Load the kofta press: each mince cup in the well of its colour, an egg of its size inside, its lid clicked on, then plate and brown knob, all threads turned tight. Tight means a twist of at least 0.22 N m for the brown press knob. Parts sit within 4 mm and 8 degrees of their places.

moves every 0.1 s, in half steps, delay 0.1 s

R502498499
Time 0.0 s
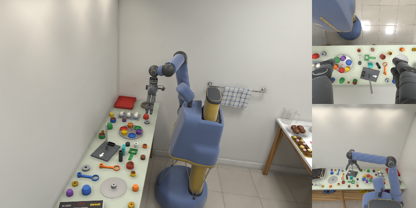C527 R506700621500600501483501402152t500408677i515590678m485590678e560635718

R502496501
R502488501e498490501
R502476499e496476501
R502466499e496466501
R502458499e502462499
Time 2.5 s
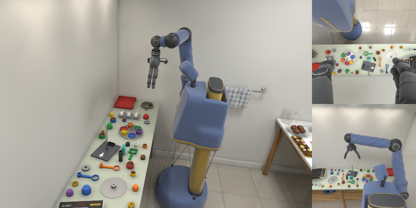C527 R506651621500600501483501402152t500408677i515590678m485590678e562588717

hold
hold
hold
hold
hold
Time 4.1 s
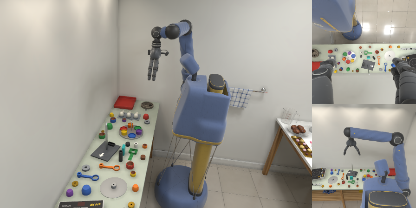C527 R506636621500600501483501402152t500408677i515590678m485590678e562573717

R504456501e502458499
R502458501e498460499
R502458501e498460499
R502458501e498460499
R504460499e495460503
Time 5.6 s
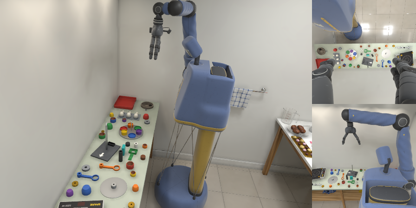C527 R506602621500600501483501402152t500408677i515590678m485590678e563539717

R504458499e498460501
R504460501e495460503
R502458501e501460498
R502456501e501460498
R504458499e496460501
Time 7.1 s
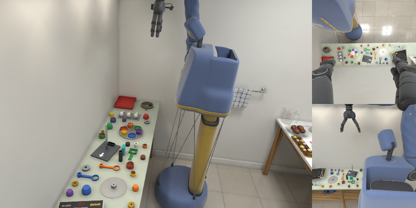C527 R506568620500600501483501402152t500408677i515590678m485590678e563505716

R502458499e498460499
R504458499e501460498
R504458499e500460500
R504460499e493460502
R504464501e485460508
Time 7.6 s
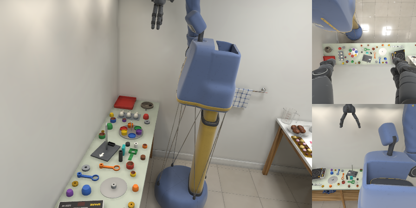C527 R506557620500600501483501402152t500408677i515590678m485590678e563494716

R502470501e476464512
R502476499e483472508
R502482499e495482503
R504490499e502492499
hold
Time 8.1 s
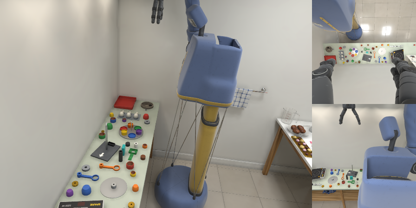C527 R506550621500600501483501402152t500408677i515590678m485590678e560485718

hold
hold
hold
B500501500
B500504501
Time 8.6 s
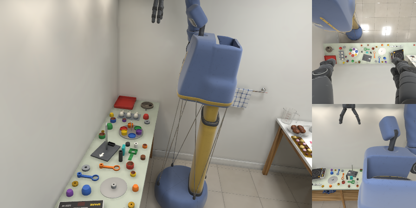C527 R506550620500600501483501402152t500408677i515590678m485590678e560485718

B499510502
B498517503
B497523504
B497528505
B497534505
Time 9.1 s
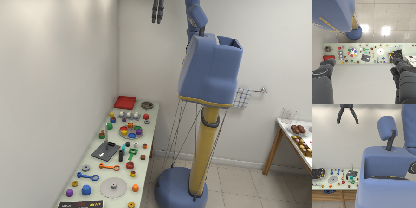C527 R506549614500600500483500401152t500408677i515590678m485590678e559485710

B496539506
B495543507
B495547508
B495552509
B494555510
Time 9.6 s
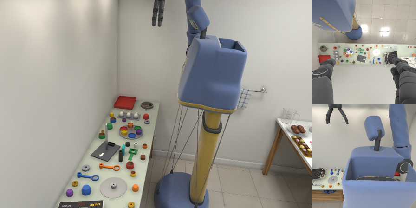C527 R507549589500600501486501401152t500408677i515590678m485590678e557485688

B494557510
B493560510
B493562510
R504498500 B493563510
B494562511
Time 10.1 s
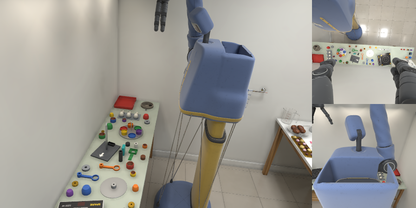C527 R509550552500600501490501401152t500408677i515590678m485590678e556485653

B493562511
B493561510
B493561510
B494558510
B494557509
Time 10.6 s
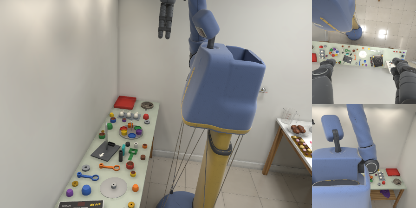C527 R513550514500600501494501400152t500408677i515590678m485590678e555485617

B494553509
B495549509
B496545508
B496540506
B496534505
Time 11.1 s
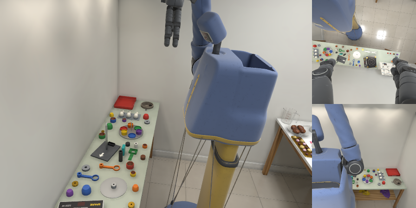C527 R517550481500600501497501400152t500408677i515590678m485590678e556485587

B497530505
B497524505
B498518503
B499513502
hold
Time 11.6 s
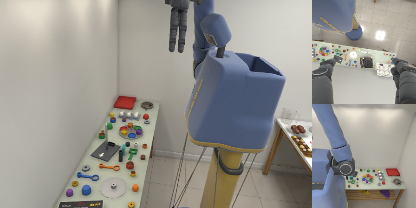C527 R520550465500600501499501400152t500408677i515590678m485590678e557485571

hold
hold
hold
hold
hold
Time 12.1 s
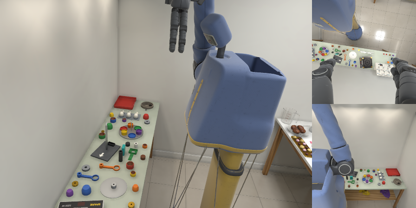C527 R520549464500600501499501400152t500408677i515590678m485590678e557485569

hold
hold
hold
hold
E497501
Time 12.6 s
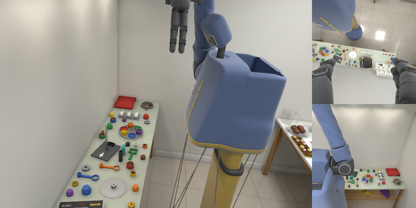C527 R520550464500600501499501400152t500408677i515590678m485590678e557485569

E481504
E452511
E418519
E389526
E371530
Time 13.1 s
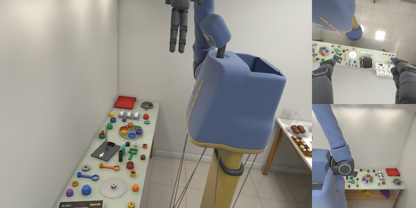C527 R520550464500600501499501400152t500408677i515590678m485590678e557485569

E366531
E377528
E401523
E435515
hold
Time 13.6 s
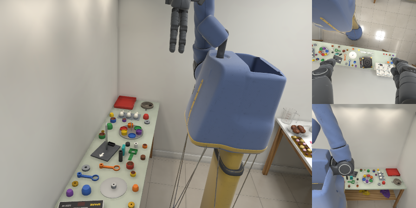C527 R520550464500600501499501400152t500408677i515590678m485590678e557485569

hold
hold
hold
hold
hold
R497518506500496500500t500501500i500499500m500499500e469502522
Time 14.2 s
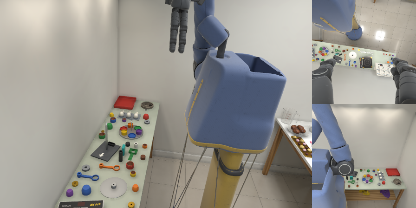C527 R520550464500600501499501400152t500408677i515590678m485590678e557485569

R488542516500494500500t500510500i500490500m500490500e440502544
R478566526500490500500t500512500i500488500m500488500e422506561
R473584533500486500500t500511499i500489499m500489499e403516565
R472592536498486501500t500508499i500490499m500490499e394526560
R473594533498486501500t500507500i500489500m500489500e401530552
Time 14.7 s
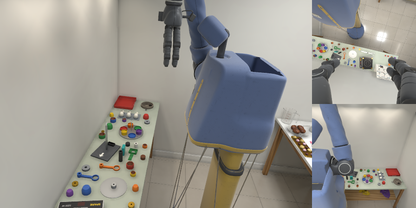C527 R514567470500600501508501400132t500422677i515576678m485576678e541487580

R476592531500484500500t500506500i500488500m500488500e410532545
R476592531500484500500t500506500i500488500m500488500e418534538
R476592531500486500500t500507500i500488500m500488500e425536534
R475590530500486500500t500508500i500488500m500488500e421542530
R474592532500486500500t500508500i500488500m500488500e420546525
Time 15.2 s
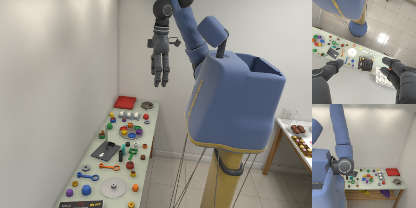C527 R506593479500600501522501402104t500432677i515558678m485558678e517495592

R473594533500484500500t500509500i500488500m500488500e430544527
R473592533500484500500t500509500i500488500m500488500e441540526
R475592534500486500500t500510500i500488500m500488500e446538523
R477594533501486502500t500510500i500489500m500489500e447540520
R477594533501486502500t500511500i500495500m500495500e449542519
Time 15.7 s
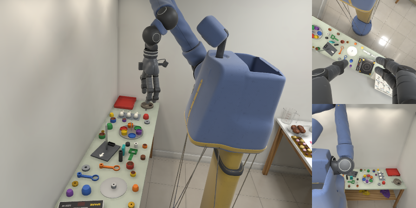C527 R498619489500600501536500407072t500446677i515540678m485540678e499507598

R477594533500486500500t500512500i500496500m500496500e452542520
R476594536500484500500t500512500e455540518
R477594538499484503500t500502500i500497500m500497500e454542516
R479594537499486503500t500508498i500491498m500491498e454546516
R481594536500486500500t500502500i500499500m500499500e458546514
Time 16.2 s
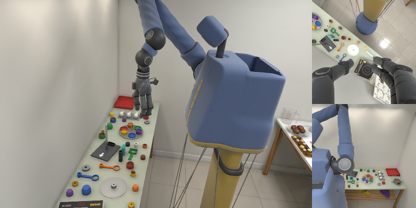C527 R491646500500600500549501413052t500460677i515534678m485534678e486518603

R482596537500484500500t500510498i500495499m500495499e458548511
R482592537501486502500t500501501i500504501m500504501e458548511
R483592539501486502500e458550511
R485594540500484500500e459552513
R485594540498484501500e462554514
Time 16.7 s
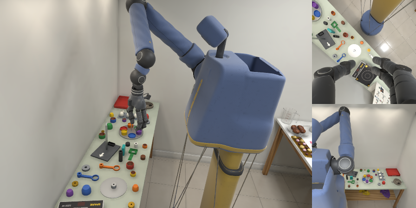C527 R485673511500600501561500421046t500465677i515533678m485533678e475531605

R488594541499486503500e463556511
R491594542501486502500e462560510
R492592539500486500500e463560511
R493592541500486500500e465562515
R495592544501484502500e465566515
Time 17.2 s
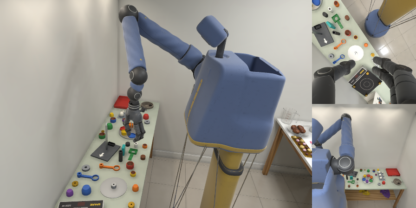C527 R482700523501600500572500431047t500464677i515534678m485534678e464547608

R496592543501484502500e466568517
R499594544499486503500e469570515
R499592544499486503500e472570515
R501594543500484500500e473574517
R502596542500484500500e474576519
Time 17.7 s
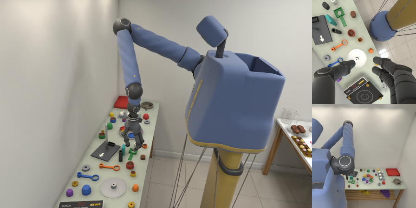C527 R481726536500600500582500442047t500464677i515534678m485534678e455565612

R503594544501486502500e476578518
R506592545501486502500e478578519
R511594544500486500500e482580521
R510592543500486500500e484582529
R510582538501486502500e486596549
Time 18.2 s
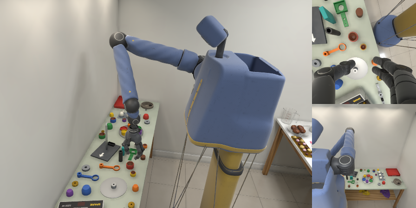C527 R482753548501600500589499454047t500464677i515534678m485534678e449587616

R509570534501488502500e492612568
R509550525500492500500e498590567
R507526512e502558545
R504508503
R505502497501500502500
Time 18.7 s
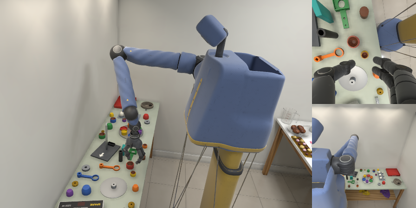C527 R483768555501600500592499461047t500464677i515534678m485534678e447610629

hold
R501498497
hold
hold
hold
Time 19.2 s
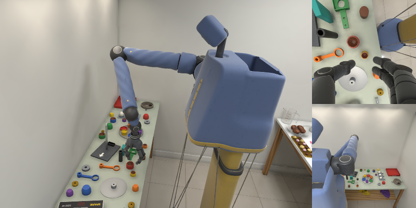C527 R483768555500600500592500461047t500464677i515534678m485534678e447611629

hold
hold
hold
R503496496
R504496495
hold
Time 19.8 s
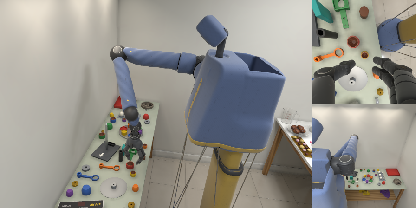C527 R483768555500600500592500461047t500464677i515534678m485534678e447611629

hold
R502528495500498500500e502556529
R502562492500496500500e510618547
R504584495500496500500e513628541
R503586496e512600518
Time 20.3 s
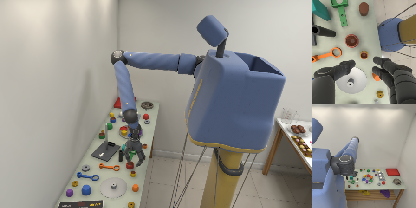C527 R484775554500600500593500463047t500464677i515534678m485534678e448623633

R503580496e517594518
R503572496e523594529
R504552498e519568522
R502526499
R502508499
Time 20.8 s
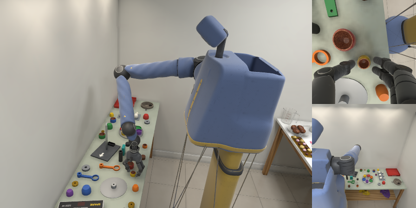C527 R484795553501600500593500464047t500464677i515534678m485534678e452648638

hold
hold
Rt500502500i500498500m500498500
Rt500506500i500495500m500495500
Ri500495500m500495500
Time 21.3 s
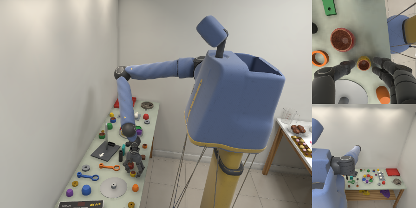C527 R484796553500600500593500464045t500465677i515533678m485533678e453649638

Rt500506500i500495500m500495500
Rt500506500i500495500m500495500
Rt500506500i500495500m500495500
Rt500501500i500499500m500499500
Rt500504498i500498499m500497499
Rt500507497i500495498m500495498
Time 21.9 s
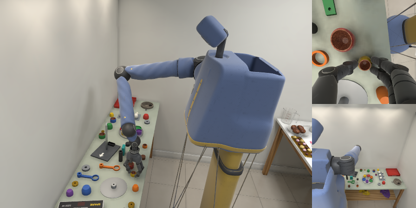C527 R484796553500600500593500464033t500472677i515527679m485528679e453649638

Rt500508497
Ri500494499m500494499
R503482496m500494499
R503460496
R499432507
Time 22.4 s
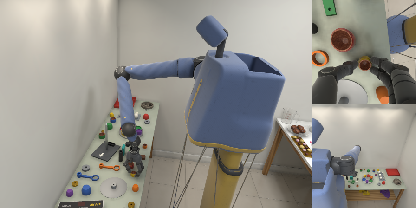C527 R484795553500600500593500464031t500473676i515527678m485527678e453648638

R497410520e494426531
R492402539
R487410555
R482432576
R478454589502498499500e531448606
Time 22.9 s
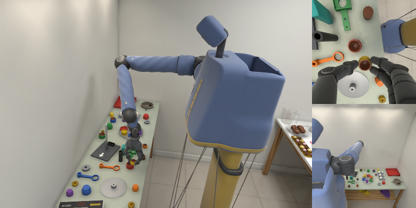C527 R482773562499600500593500464031t500473676i515527678m485527678e452630650

R476472598e540458606
R476482602e547466611
R476490602500500500500e557476612
R476498602e559480607
R475498605e565482601
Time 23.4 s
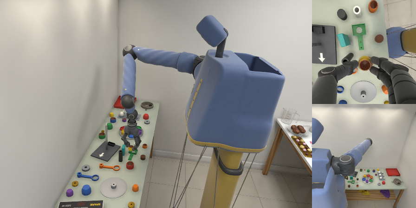C527 R475766589500600499594500465031t500473676i515527678m485527678e464619679

R476500602e565486594
R476500602502498499500e566490587
R476502602e567490580
R476504602e571490575
R474502603501500502500e586510585
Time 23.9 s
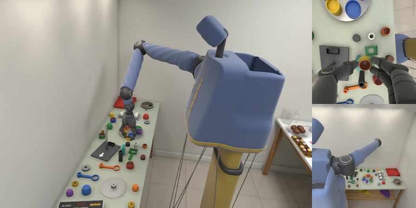C527 R467767618501600500594499466031t500473676i515527678m485527678e482615703

R476500602e601544593
R475500605e605556584
R478506606e595546569
R474500603e573512549
R475508600e556500535
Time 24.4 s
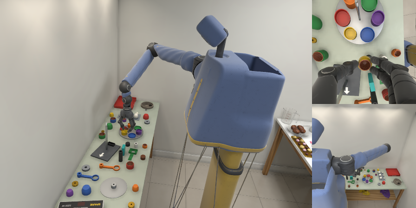C527 R460768648500600500594500466031t500473676i515527678m485527678e508623725

R476518598e544502526
R482534576501498502500e527508515
R489554547e508530502
R495550521e501538497
R500532504e504532500
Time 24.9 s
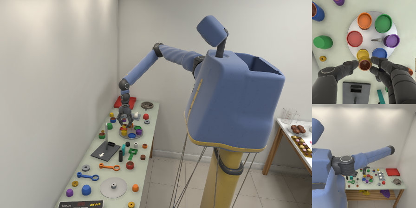C527 R454776670500600500594500467031t500473676i515527678m485527678e517625731

R502512499e504522500
hold
hold
hold
hold
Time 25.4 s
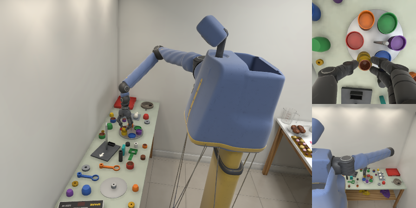C527 R454781671500600500594500467031t500473676i515527678m485527678e518630731

R499516498
R496532497
R497528499
R499510498
R504502498
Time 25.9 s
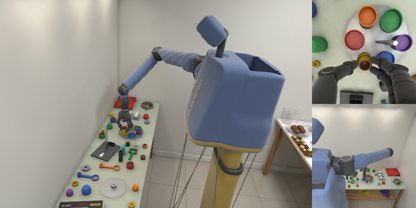C527 R453787671500600500594500467031t500473676i515527678m485527678e516632729

hold
hold
hold
Rt500505499i500496499m500495499
Rt500502500i500498500m500498500
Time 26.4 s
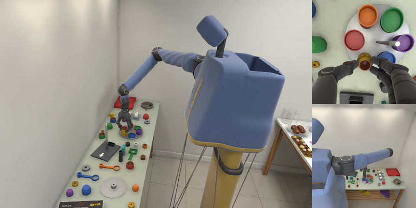C527 R453787671500600500594500467031t500473676i515527678m485527678e516633729

Rt500499500i500501500m500501500
Rt500498500i500502500m500502500
Rt500497500i500504500m500504500
Rt500496500i500505500m500505500
Rt500489500i500511500m500511500
